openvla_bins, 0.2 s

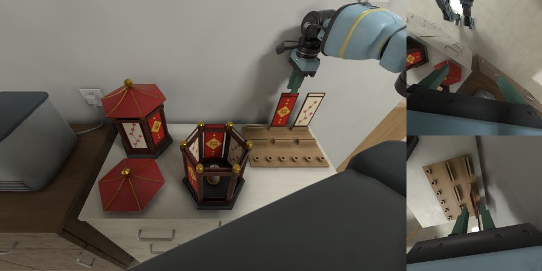R 331 -176 665, -1 69 72, 0 -72 69, 27. L -299 109 182, 0 70 71, -92 28 -27, 110. Base. Head -23 46. Camera 578, 0 -70 -72

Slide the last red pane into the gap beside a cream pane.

128 132 132 126 129 127 62 128 128 128 128 128 128 255 128 128 128 128 128
